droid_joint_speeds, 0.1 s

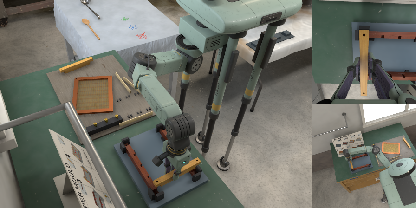R joints -14 113 -92 70 -67 96 83, 602 467 113, -1 -1 -100, 2 -100 1, 19. Torso joints 570. Base. Camera 963 899 990, -38 -60 -70, -86 50 4

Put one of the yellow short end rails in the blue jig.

[-0.01, -0.04, -0.03, 0.02, -0.03, -0.04, 0.01, 1.00, 0.000, 0.000, 0.000, 0.00]
